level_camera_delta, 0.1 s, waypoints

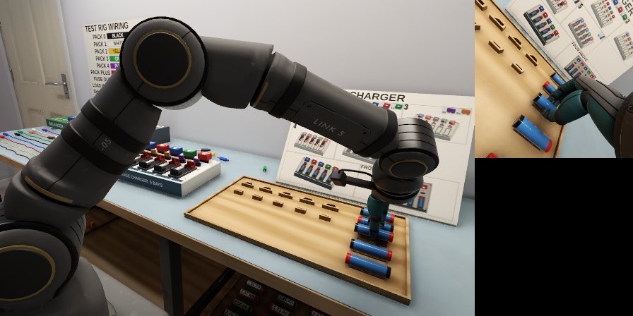R 265 279 423, -1 100 0, 52 0 85, 13, tips 12 27 104, 18 52 105, 3 53 105. Base. Camera 1130, 1 32 95, 100 -3 0

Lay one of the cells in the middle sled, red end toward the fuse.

R478451513500486499487t501513495i500491497m501497499 B501501501
